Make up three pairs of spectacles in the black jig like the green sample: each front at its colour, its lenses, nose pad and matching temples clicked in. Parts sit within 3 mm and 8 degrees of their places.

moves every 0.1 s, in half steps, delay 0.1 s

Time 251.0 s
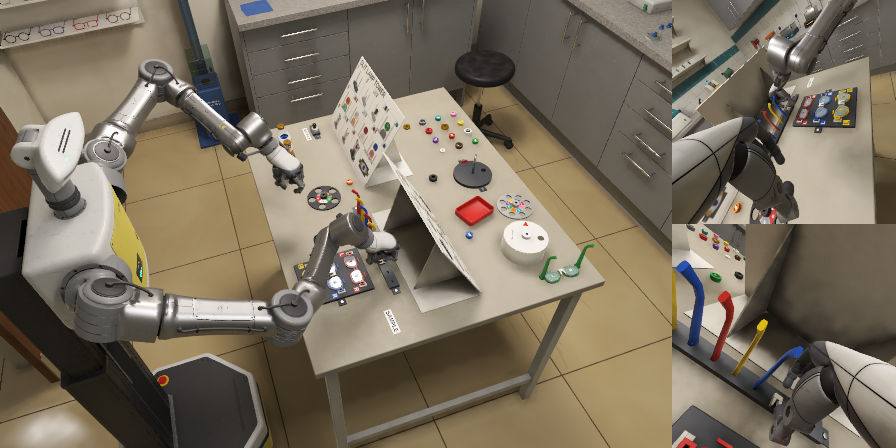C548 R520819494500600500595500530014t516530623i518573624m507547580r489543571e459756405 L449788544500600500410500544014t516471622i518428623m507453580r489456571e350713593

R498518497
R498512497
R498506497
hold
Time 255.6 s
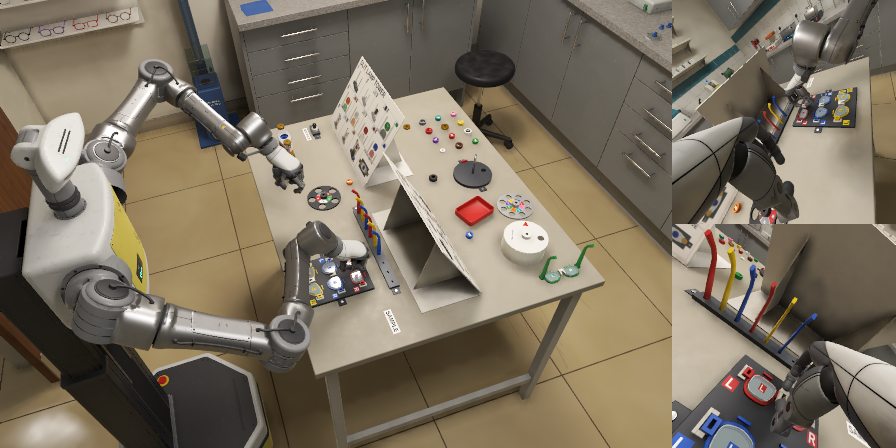C548 R498820489500600500595500531004t517537622i518566623m507549568r489546560e457763392 L449788544500600500410500544014t516471622i518428623m507453580r489456571e350713593

Rt500509497
Rt500509497
Rt500509497
Rt500509497
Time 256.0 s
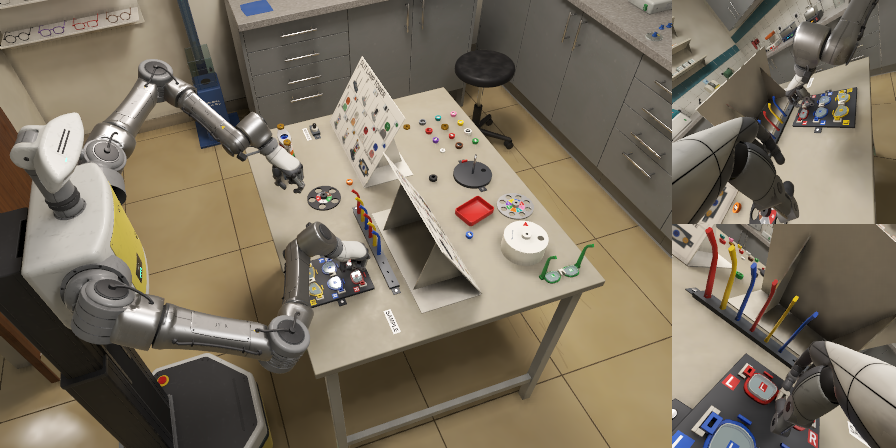C548 R498821489500600500595500531004t517537622i519566623m507549568r489546560e457763392 L449788544500600500410500544014t516471622i518428623m507453580r489456571e350713593

Rt500509498
Rt500509498
Rt500509497
Rt500509497
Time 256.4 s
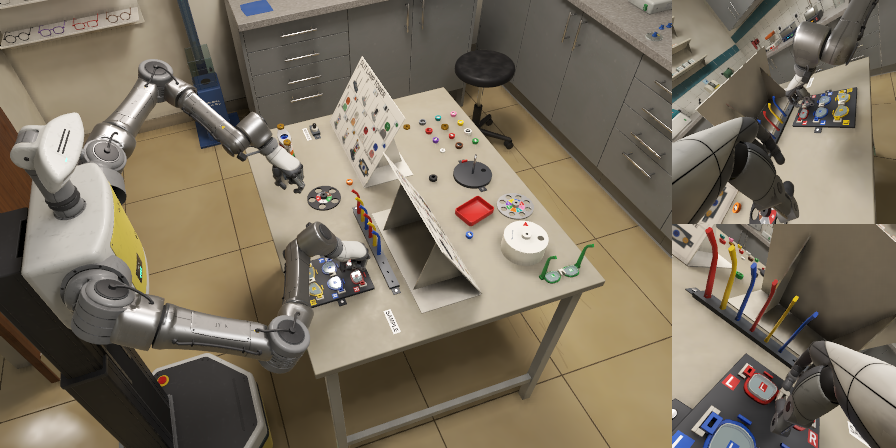C548 R498821489500600500595500531004t517537622i519565622m507549568r489546560e457763392 L449788544500600500410500544014t516471622i518428623m507453580r489456571e350713593

Rt500509497
R499500498t500509497
R499496498t500509497
R498498497t500509497
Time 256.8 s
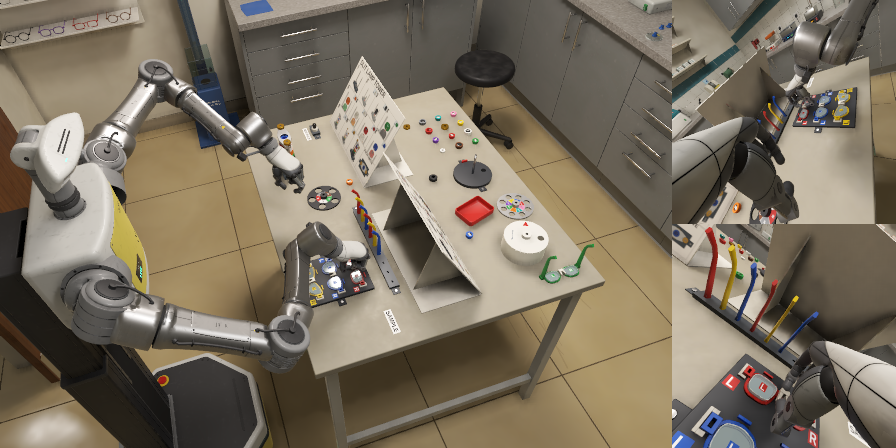C548 R498821489500600500595500531004t517537622i519566623m507549568r489546560e457763392 L449788544500600500410500544014t516471622i518428623m507453580r489456571e350713593

Rt500509497
R496502498t500509498
Rt500509498
Rt500509497
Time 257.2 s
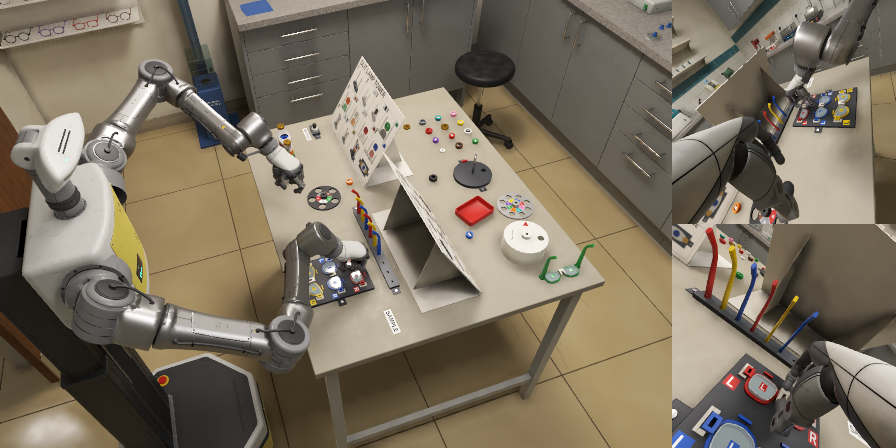C548 R497821489500600500595500531004t517537622i519566623m507549568r489546560e457763392 L449788544500600500410500544014t516471622i518428623m507453580r489456571e350713593

Rt500509497
Rt500509497
R498502497t500509497
Rt500509497
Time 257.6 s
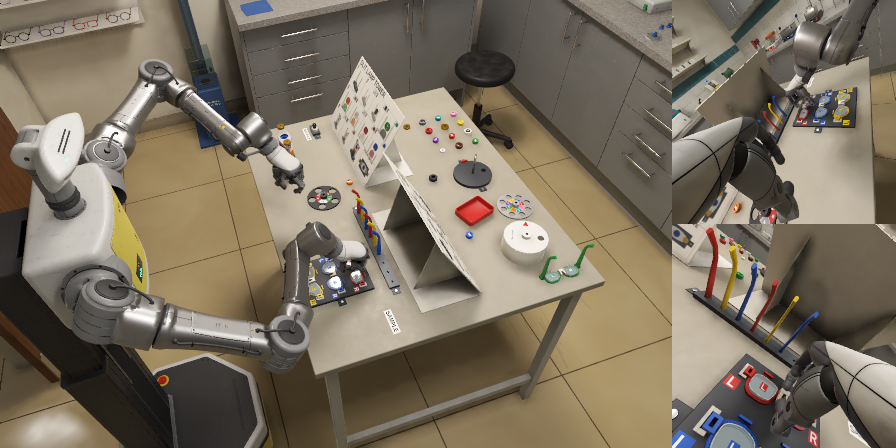C548 R497821489500600500595500531004t517537622i519566623m507549568r489546560e457764392 L449788544500600500410500544014t516471622i518428623m507453580r489456571e350713593

Rt500509497
Rt500509497
Rt500509497
Rt500509497
R499500498t500509497
R500498497t500509497
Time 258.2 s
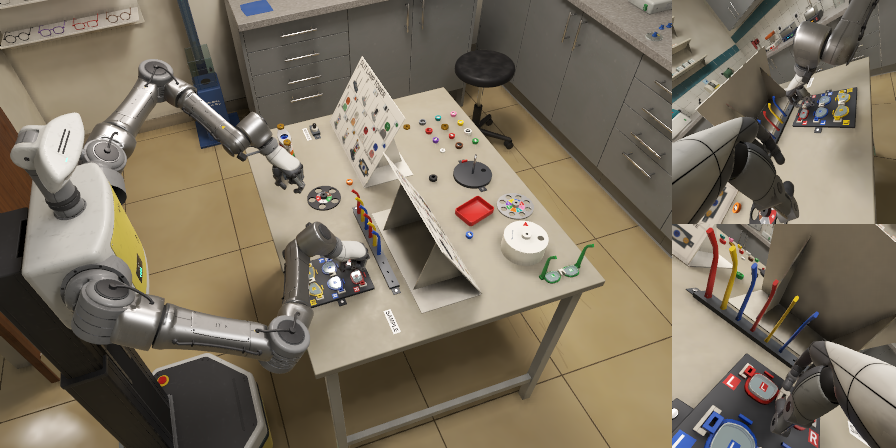C548 R497821489500600500595500531004t517537622i519566623m507549568r489546560e457764392 L449788544500600500410500544014t516471622i518428623m507453580r489456571e350713593

R500500497t500509497
R499502498t500509497e504494505
R499504498t500509497
Rt500509497
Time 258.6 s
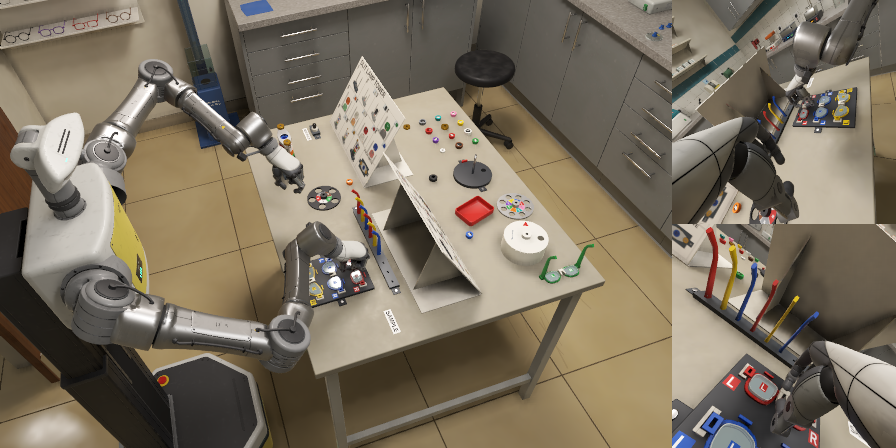C548 R497821489500600500595500531004t517537622i519566623m507549568r489546560e457763393 L449788544500600500410500544014t516471622i518428623m507453580r489456571e350713593

Rt500509497
Rt500509497
Rt500509497
Rt500509497
Rt500509497
Rt500509497
Rt500509497
R498498497t500509497
R498496497t500509498
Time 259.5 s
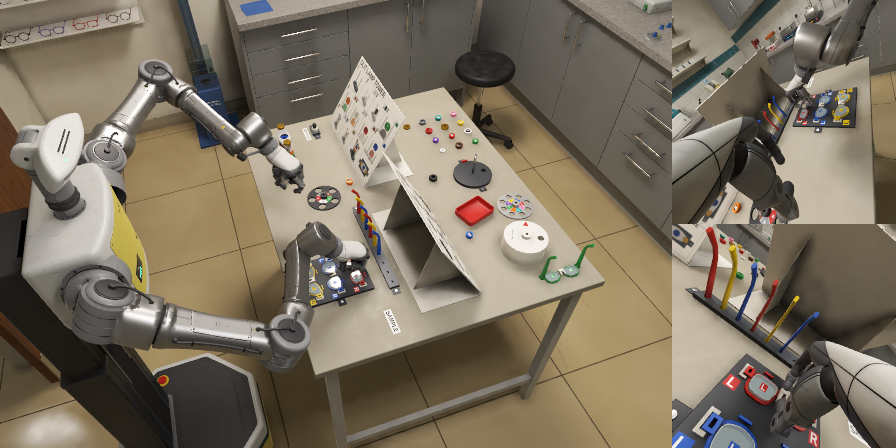C548 R498821489500600500595500531004t517537621i519565622m507549568r489546560e457763393 L449788544500600500410500544014t516471622i518428623m507453580r489456571e350714593

R496496498t500509498
R493498497t500509498
R495502496t500509497
R498504497t500509497
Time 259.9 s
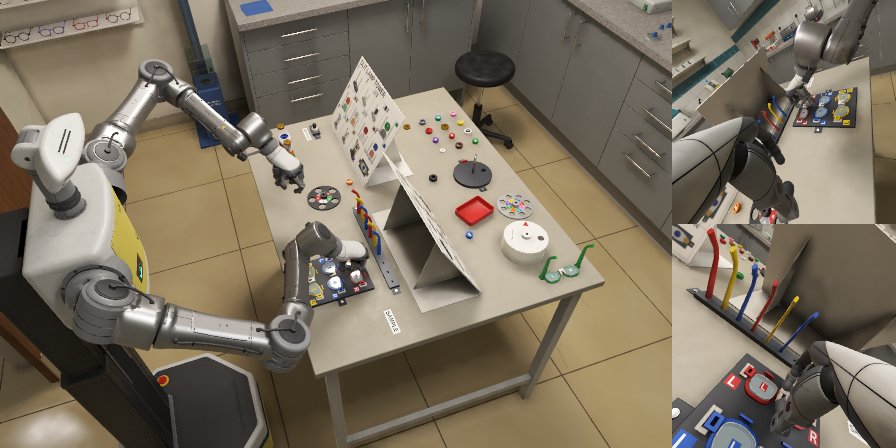C548 R497821489500600500595500531004t517537622i518566623m507549568r489546560e457763392 L449788544500600500410500544014t516471622i518428623m507453580r489456571e350713593

Rt500509497
Rt500509497
Rt500509497
Rt500508497
Rt500508497
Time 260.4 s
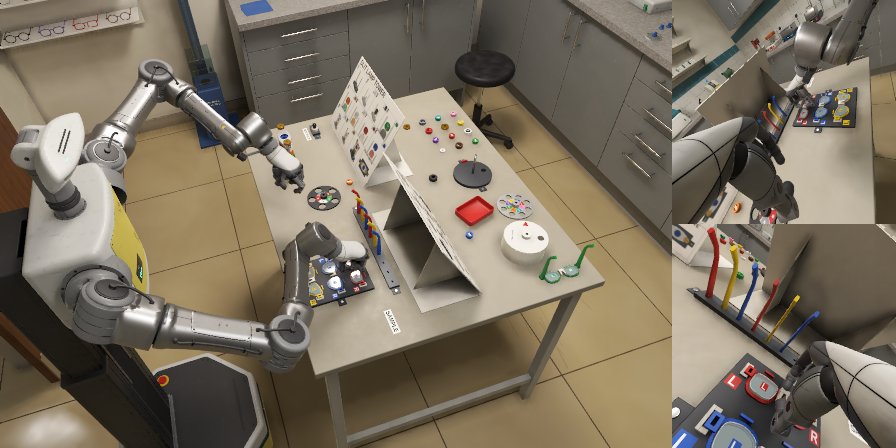C548 R497821489500600500595500531004t517537622i518566623m507549568r489546560e457763392 L449788544500600500410500544014t516471622i518428623m507453580r489456571e350713593

Rt500508497
Rt500508497
Rt500508497
Rt500508497
R498498497t500508498
R498496497t500508498
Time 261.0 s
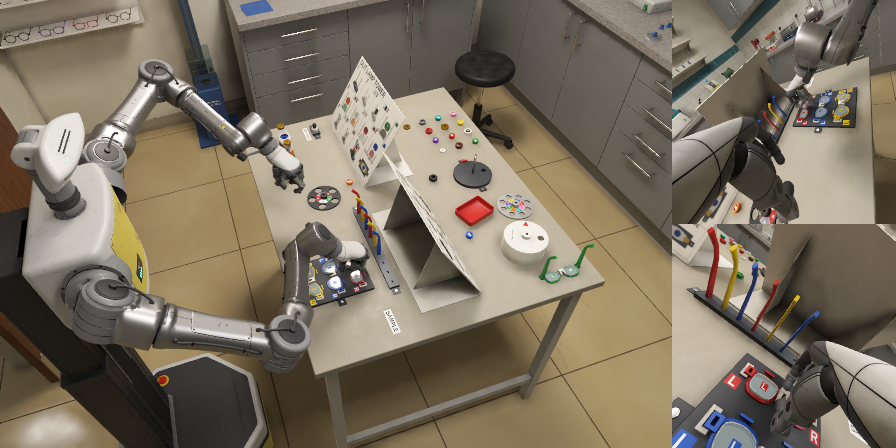C548 R497821489500600500595500531004t518537622i518566623m507549568r489546560e457763392 L449788544500600500410500544014t516471622i518428623m507453580r489456571e350713593

Rt500508498
R499498496500498500500t500509497
R499500496t500509497
R499502496t500509497
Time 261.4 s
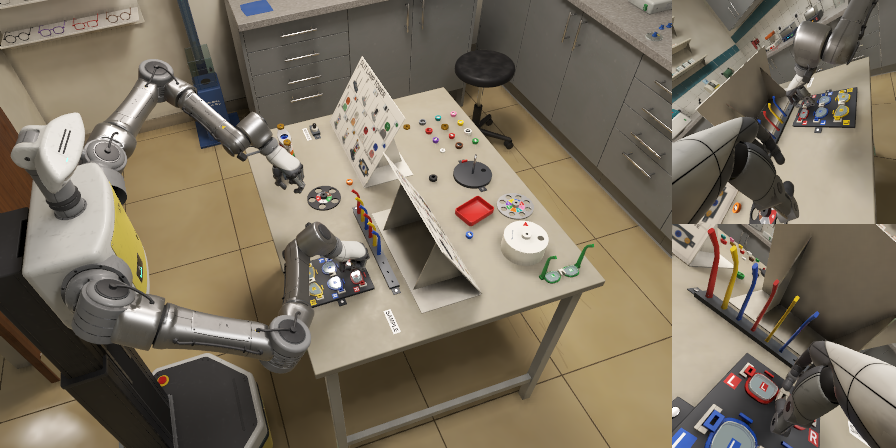C548 R497821489500600500595500532004t517537622i518566623m507549568r489546560e457763392 L449788544500600500410500544014t516471622i518428623m507453580r489456571e350713593

Rt500509497
Rt500509497
Rt500508497
Rt500508497
Rt500509497
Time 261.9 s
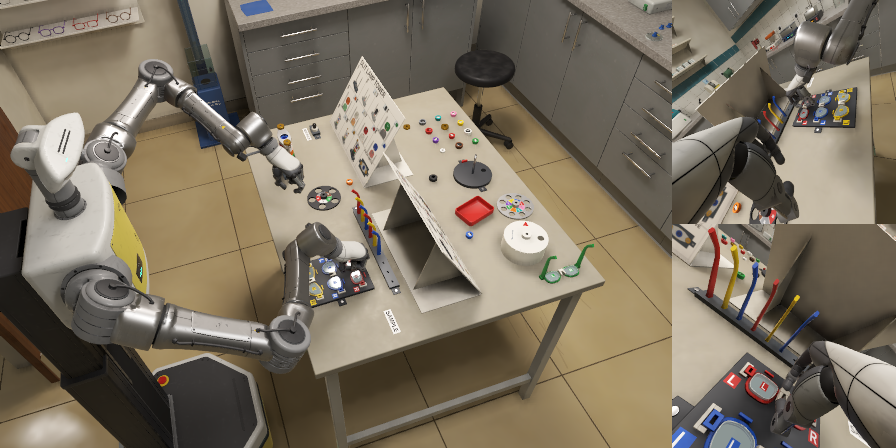C548 R497821489500600500595500532004t517537622i518566623m507549568r489546560e457763392 L449788544500600500410500544014t516471622i518428623m507453580r489456571e350713593

Rt500508498
Rt500508498
Rt500508498
Rt500509497
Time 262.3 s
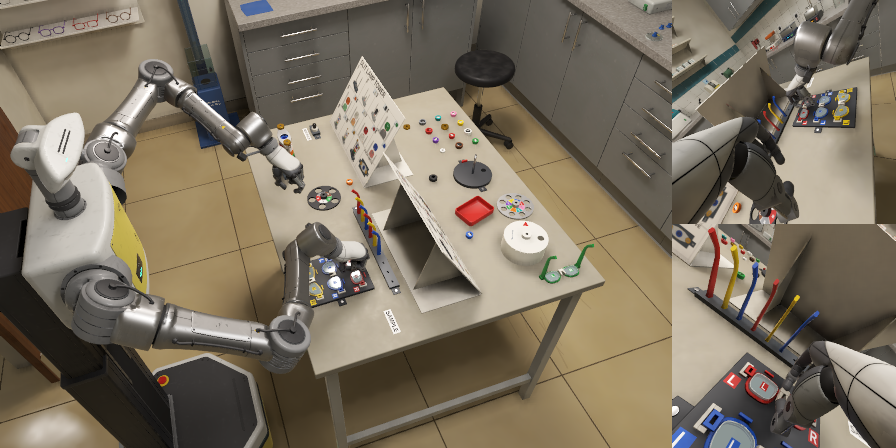C548 R497821489500600500595500532004t517537622i518566623m507549568r489546560e457763392 L449788544500600500410500544014t516471622i518428623m507453580r489456571e350713593

R498498497t500509497
R498496497t500509497
R499496498t500508497
R497498500500502500500t500508497
R497500500t500509497
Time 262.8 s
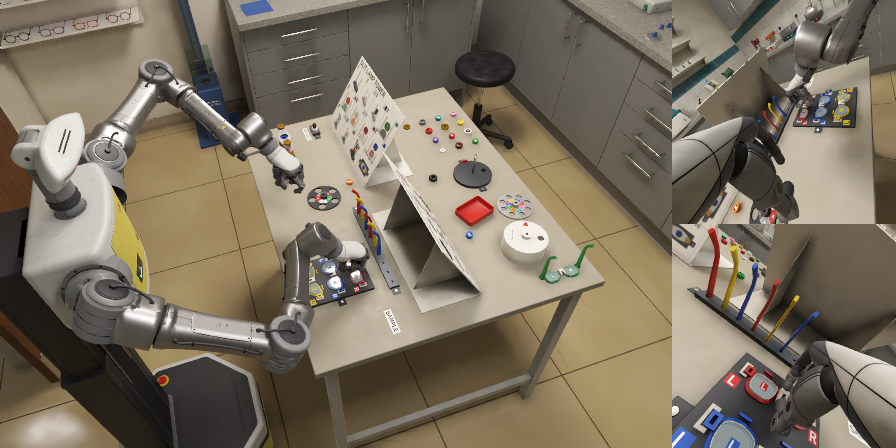C548 R497821489500600500595500532004t517537622i518566623m507549568r489546560e457763392 L449788544500600500410500544014t516471622i518428623m507453580r489456571e350713593

R499502498t500508497
Rt500508497
Rt500508497
Rt500508497
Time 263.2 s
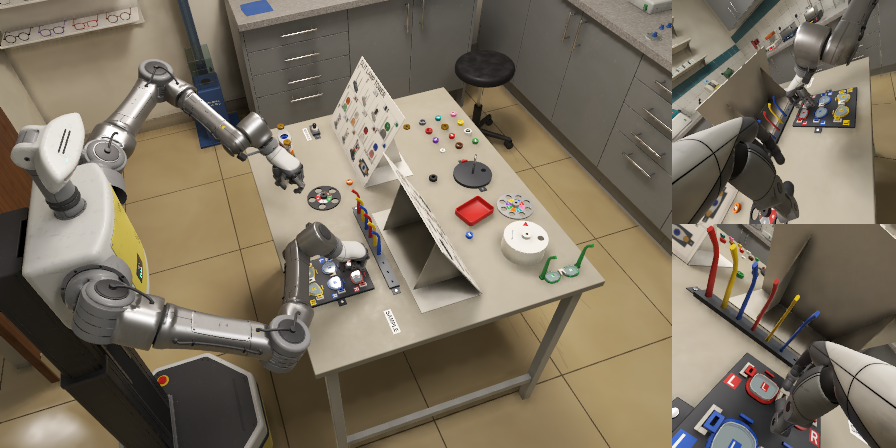C548 R497821489500600500595500531004t517537622i518566623m507549568r489546560e457763393 L449788544500600500410500544014t516471622i518428623m507453580r489456571e350713593

R498498497t500508497
Rt500508497
Rt500508497
Rt500508498i502491497
Rt500508498
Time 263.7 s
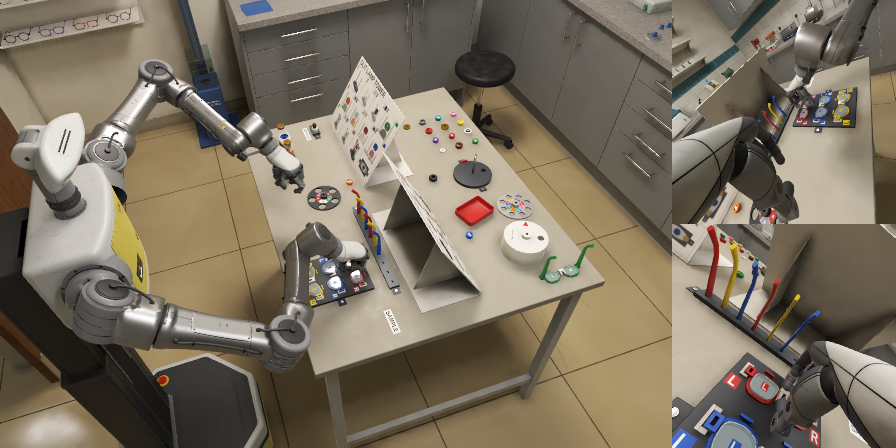C548 R497821489500600500595500531004t518537622i518566623m507549568r489546560e457763392 L449788544500600500410500544014t516471622i518428623m507453580r489456571e350713593

Rt500506498i501493497
Rt500502499i500498499
Rt500500499i499500500
Rt500499500i500501500
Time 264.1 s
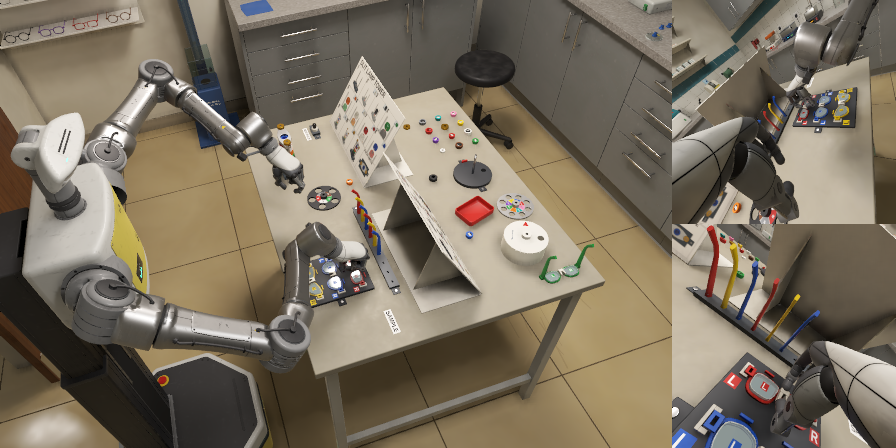C548 R497821489500600500595500531005t517537622i518566623m507549568r489546560e457763392 L449788544500600500410500544014t516471622i518428623m507453580r489456571e350713593

hold
Rt500499500i500501500
Rt500497500i500503500
Rt499495499i499504499
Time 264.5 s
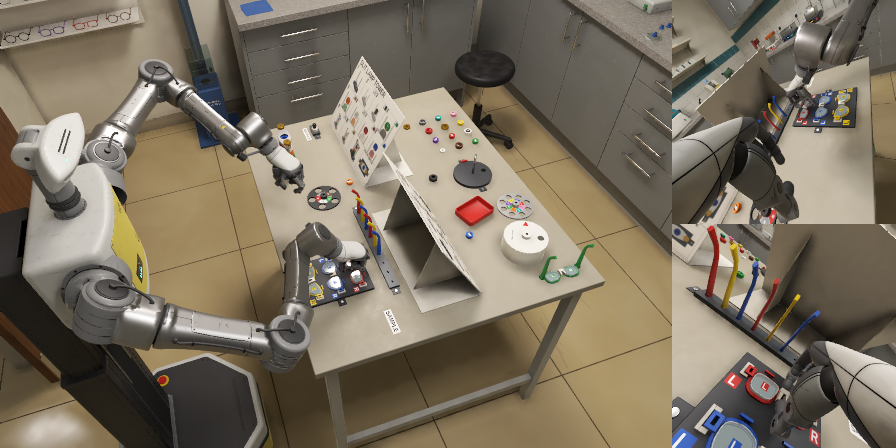C548 R497821489500600500595500531007t517536622i518568623m507549568r489546560e457763392 L449788544500600500410500544014t516471622i518428623m507453580r489456571e350713593

Rm500500501r500500501
Rt500497500i500501500m500499505r500498505
R499496498t500498501i500500501m500498508r500499506
R498488497m500498508r500499506
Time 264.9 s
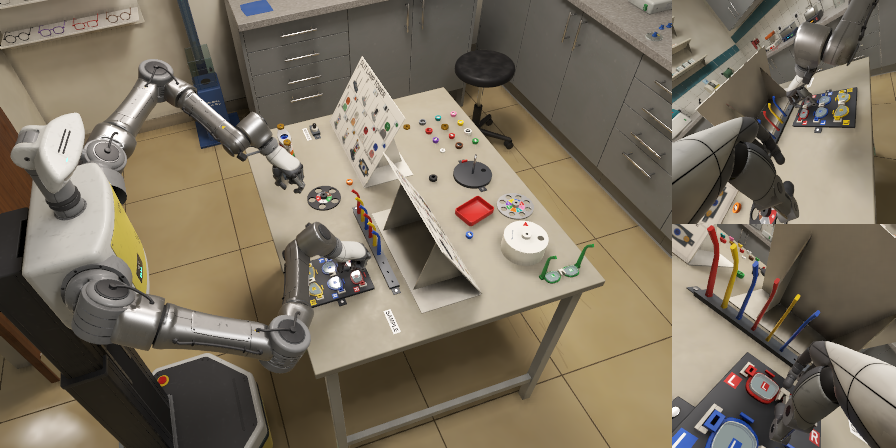C548 R497821489500600500595500531013t517531621i518572622m507549569r489546562e457763392 L449788544500600500410500544014t516471622i518428623m507453580r489456571e350713593

R495480496m500500506r500499506
R487482492m500500504
R479492488m500500503r500499503
R482506488
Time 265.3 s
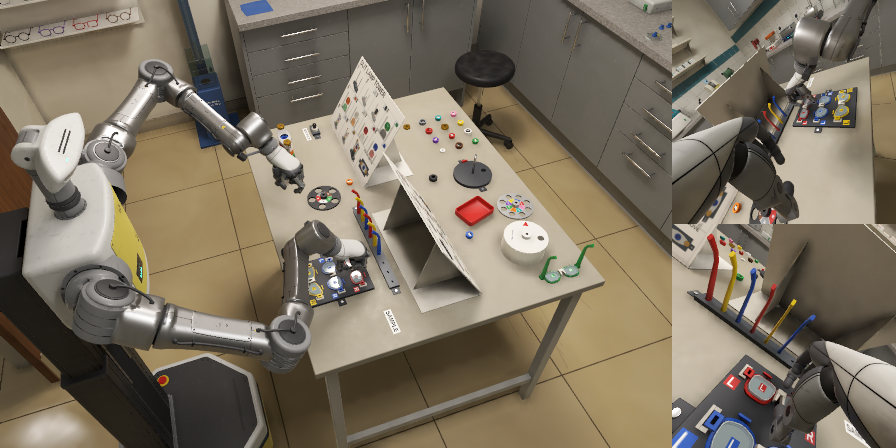C548 R496819488500600500595500531013t516530622i518572623m507547578r489544570e457762391 L449788544500600500410500544014t516471622i518428623m507453580r489456571e350713593

R491516491r500500501
R499520496
R499526496
R498530494i499502503
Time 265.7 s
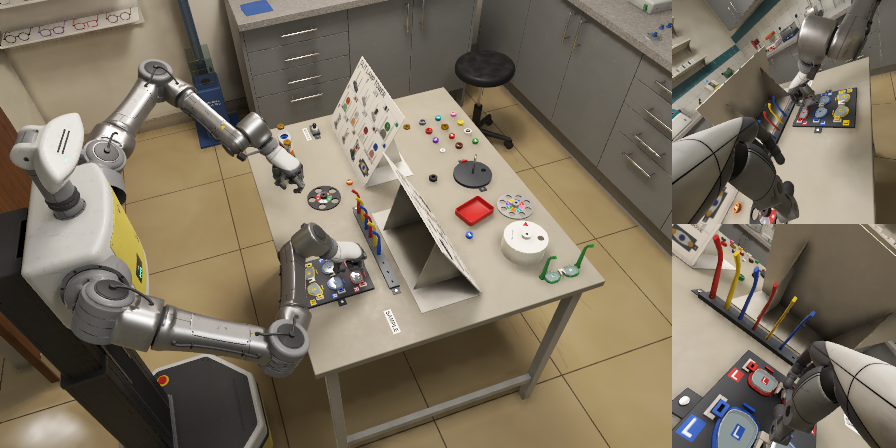C548 R494820487501600500595499531013t516530622i518571622m507547580r489544571e456764390 L449788544500600500410500544014t516471622i518428623m507453580r489456571e350713593

R495534494
Ri498504506e496506505
R491532494i498505507
Ri498506508
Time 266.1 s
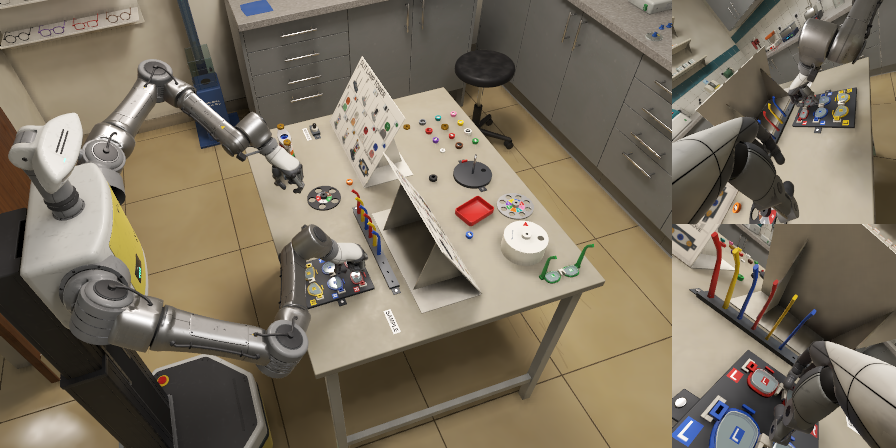C548 R495821487502600501595498531012t516530622i519569619m507547580r489544571e456764390 L448788544500600500410500544014t516471622i518428623m507453580r489456571e350714593

R492530496i498507509
R492524496i498508509
R492516496i497509510
R491510494i497510509
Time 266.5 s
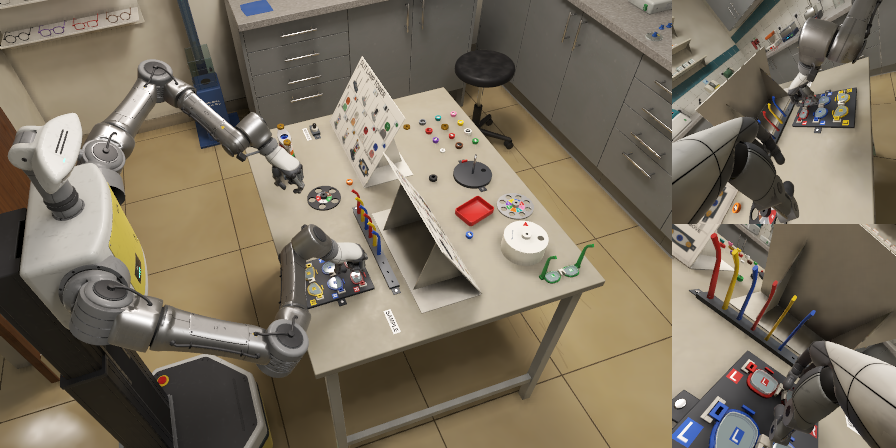C548 R495820487502600501595498531012t516530622i518568620m507547580r489544571e456764390 L449788544500600500410500544014t516471622i518428623m507453580r489456571e350714593

R494502495
R496498495i498509505
R499496496i498509503
R499498496
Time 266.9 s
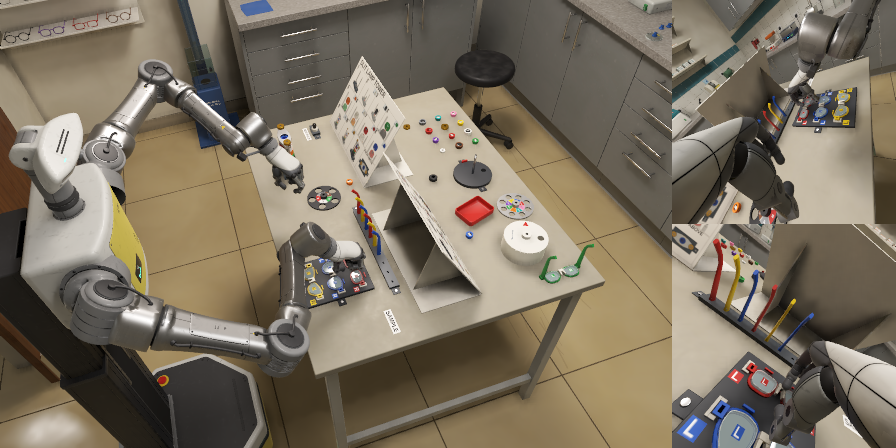C548 R494818487501600501595499531013t516530622i517571626m507547580r489544571e457763390 L449788544500600500410500544014t516471622i518428623m507453580r489456571e350714593

Ri499506501
Ri500503500
Ri500502499
Ri500500498
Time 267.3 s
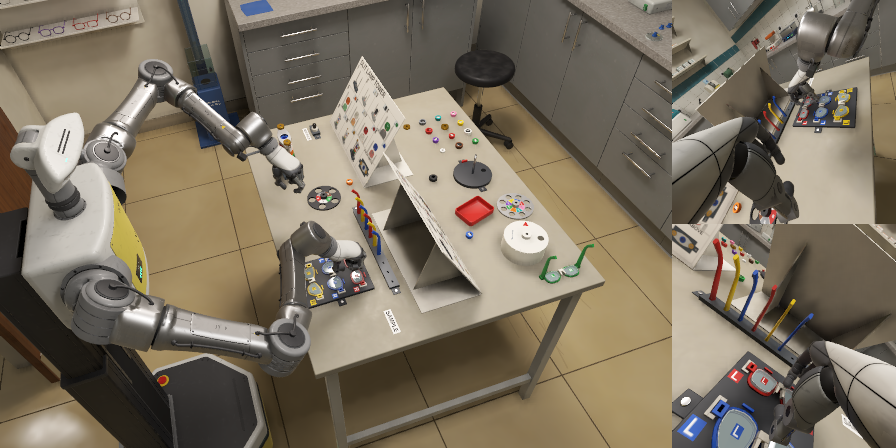C548 R494818487500600500595500531016t516530622i517577627m507547580r489544571e457763390 L449788544500600500410500544014t516471622i518428623m507453580r489456571e350713593

Ri500499498
R499496498t500501500i500497498
R502484499i501495498
R511472502506500501500
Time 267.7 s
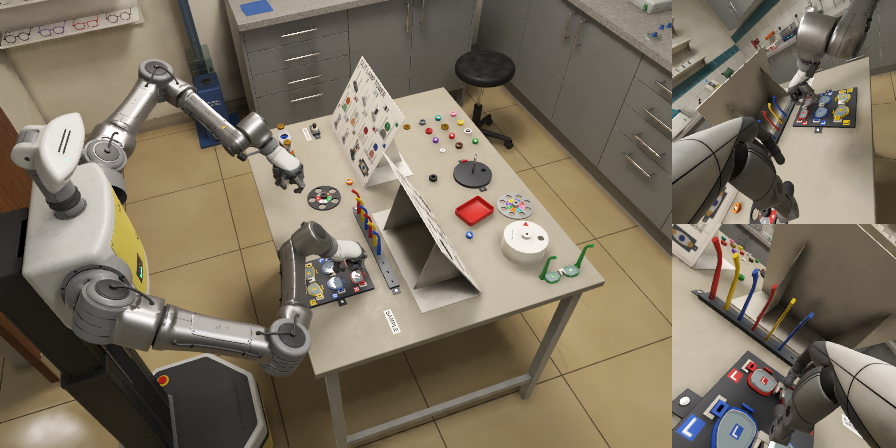C548 R494818487500600500595500531015t516530622i517575625m507547580r489544571e457763390 L449788544500600500410500544014t516471622i518428623m507453580r489456571e350713593

R539480506516502505500
R568496512529506509500i500498500e502496496
R585508518534506510500i500499500
R587510518536506509500
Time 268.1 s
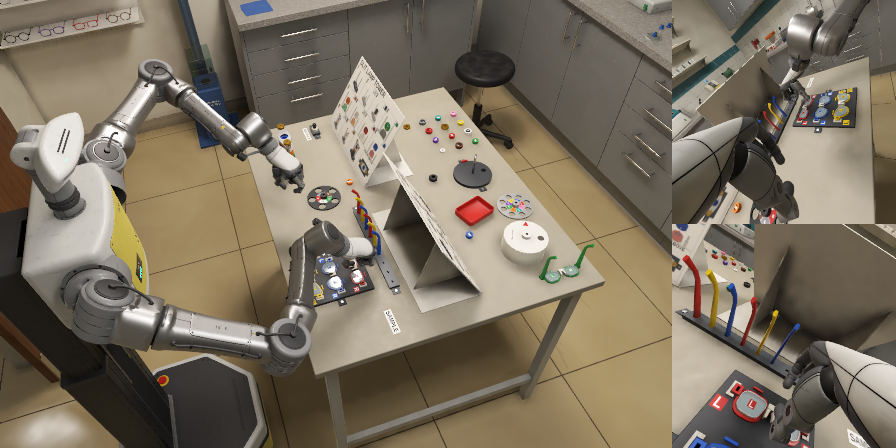C548 R504815490495599513596501529012t516531622i518571624m507547580r489544571e458761389 L449788544500600500410500544014t516471622i518428623m507453580r489456571e350713593

R579514517533506508500
R565514518529506506500
R537516520521504502500
R511516519
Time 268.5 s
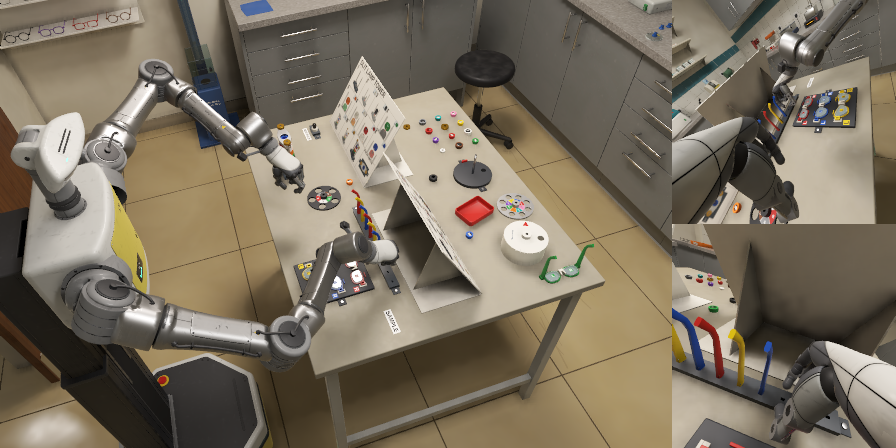C548 R518818495490594532597501526012t516531622i518571624m507547580r489544571e457763392 L449788544500600500410500544014t516471622i518428623m507453580r489456571e350713593

R498510511
hold
R498500497
hold
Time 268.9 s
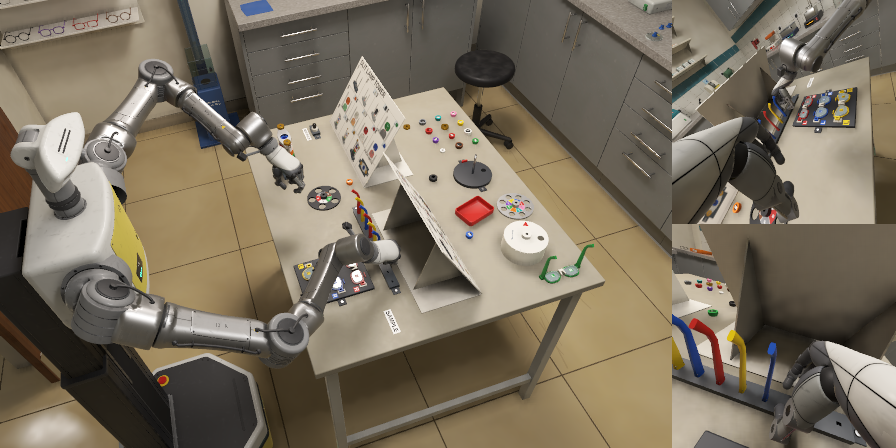C548 R519820498491593536597500525012t516531622i518571624m507547580r489544571e455765395 L449788544500600500410500544014t516471622i518428623m507453580r489456571e350713593

hold
R499498498
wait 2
R496498505
R494498512
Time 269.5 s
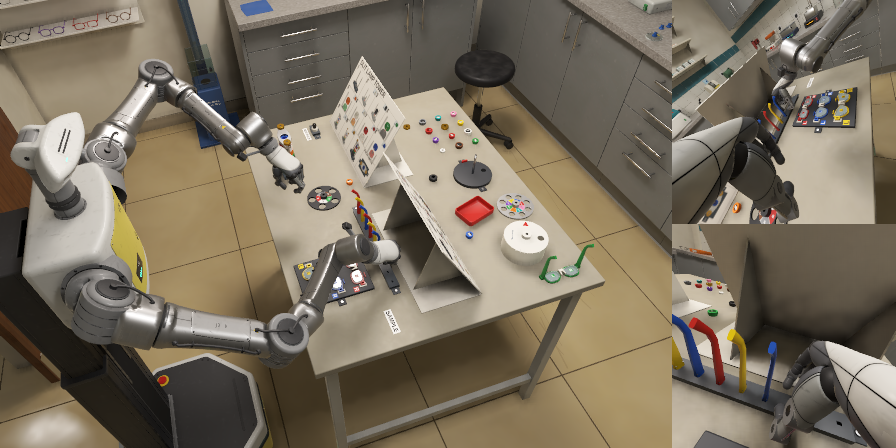C548 R519820498491593536597500525012t516531622i518571624m507547580r489544571e455765395 L449788544500600500410500544014t516471622i518428623m507453580r489456571e350713593

R491496519
R491496519500498500500
R493496517
R493498515e502492520
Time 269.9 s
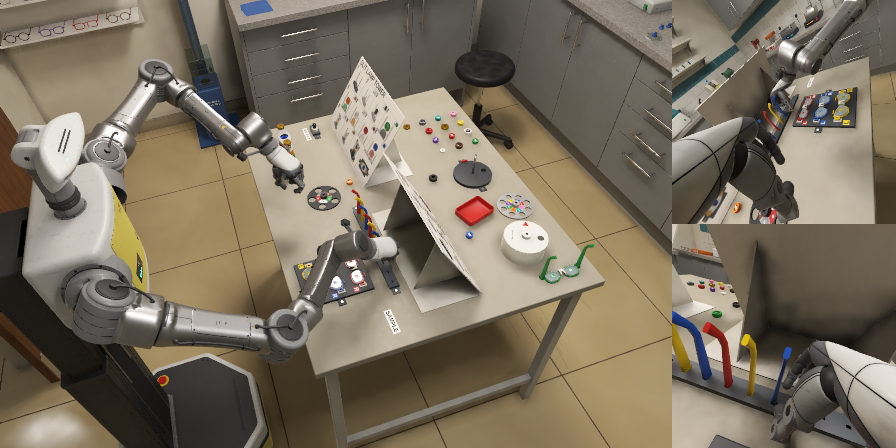C548 R518820502491593536597500525012t516531622i518571624m507547580r489544571e455765399 L449788544500600500410500544014t516471622i518428623m507453580r489456571e350713593

R494498509
hold
hold
hold
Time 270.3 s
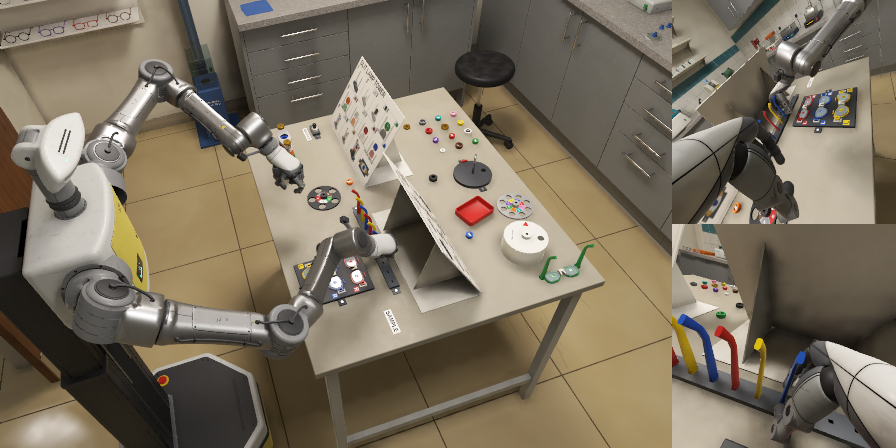C548 R518820504490593536597500526012t516531622i518571624m507547580r489544571e455764401 L449788544500600500410500544014t516471622i518428623m507453580r489456571e350713593

Rt501504500i501496500
Rt501505500i501495500
Rt501505500i501495500
Rt501505500i500495500
Rt501505500i500495500
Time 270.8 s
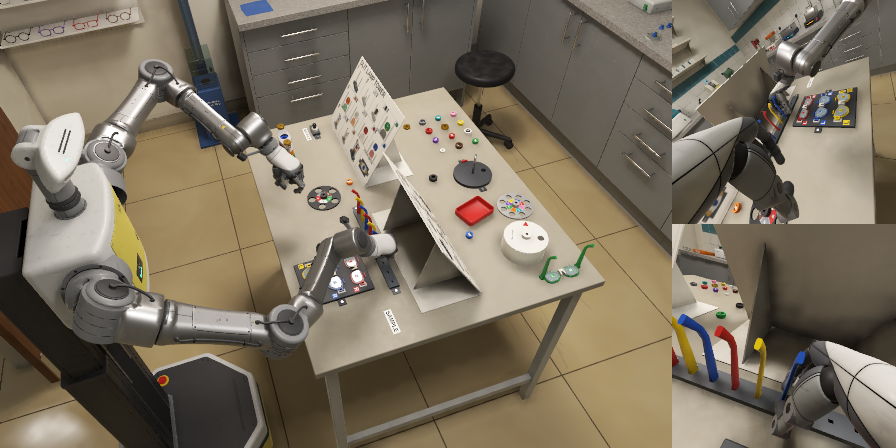C548 R518820504490593536597500526005t517535622i519566624m507547580r489544571e455764401 L449788544500600500410500544014t516471622i518428623m507453580r489456571e350713593

Rt501505500i500495500
Rt500501500i500499500
Rt500503499i501496498m500500499r500500499
R498498497t500507497i501493496m500500497r500500497
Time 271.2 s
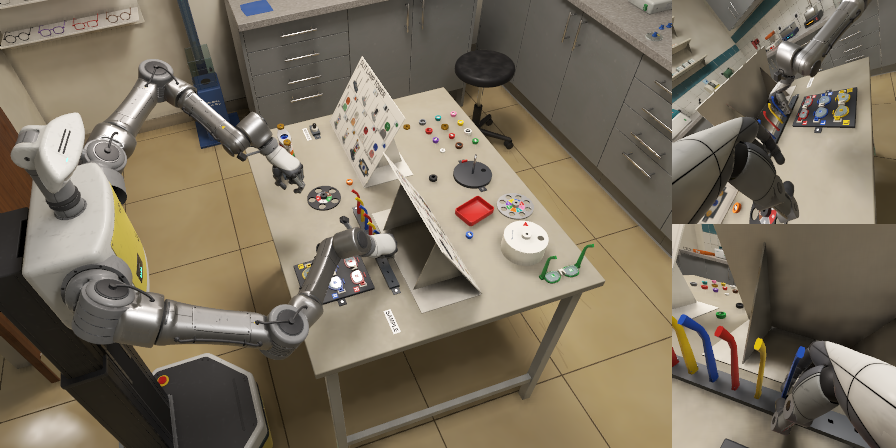C548 R518820504490593536597500526001t518538623i518564625m507547580r489544571e455764401 L449788544500600500410500544014t516471622i518428623m507453580r489456571e350713593

Rt501509496i502491495m500500496
Rt501509497r500500497
Rt501509497m500500497r500500497
Rt501509497i501492497m500500497r500500497
